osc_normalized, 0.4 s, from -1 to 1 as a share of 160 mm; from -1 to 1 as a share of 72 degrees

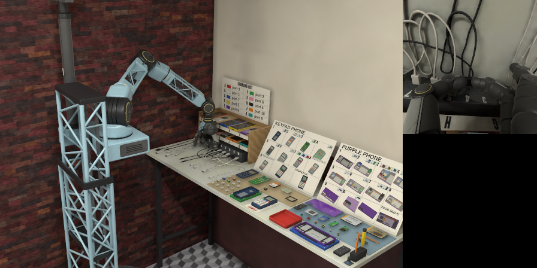R 795 254 31, 12 8 -99, -19 98 5, 7, tips 0 -18 158, 30 95 176, 0 13 160, -30 95 177. Camera -784 -1840 1063, 55 76 -34, 81 -58 1

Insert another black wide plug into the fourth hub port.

[0.025, -0.015, -0.004, 0.000, 0.000, 0.000, 1.00, 0.000, 0.000, 0.000, 0.000, 0.000, 0.000, 0.000, 0.000, 0.000, 0.000, 0.000, 0.000]
